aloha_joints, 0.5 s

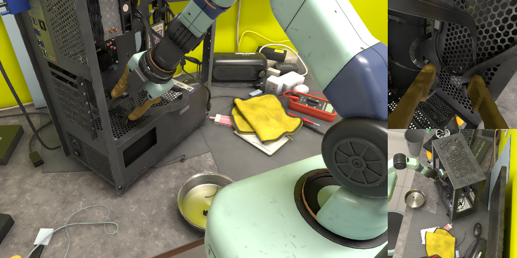R joints -16 43 96 65 20 16, 466 185 192, 41 43 -80, -73 -37 -57, 46. Torso joints 757. Camera -61 265 564, 69 -32 -65, -39 -92 3
[-0.272, 0.752, 1.673, 1.140, 0.346, 0.282, 0.46, 0.757]

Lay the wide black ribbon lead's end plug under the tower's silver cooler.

[-0.274, 0.716, 1.745, 1.230, 0.333, 0.187, 0.46, 0.757]
